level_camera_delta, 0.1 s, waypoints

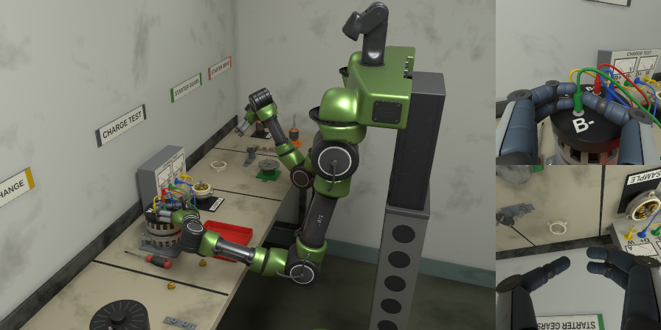R -40 707 1749, -51 82 25, -44 -1 -90, 21, tips 0 -19 129, 12 19 131, -12 18 130. L -308 789 1279, -77 -1 64, 64 11 76, 5, tips 0 11 128, 12 -10 130, -12 -11 131. Base. Camera 964, -1 44 90, 100 2 0

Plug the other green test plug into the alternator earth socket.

R500500501500501498501t500500500i500501500m500500500 L501508499500500501495t500488493i500510495m500511494 B500501500
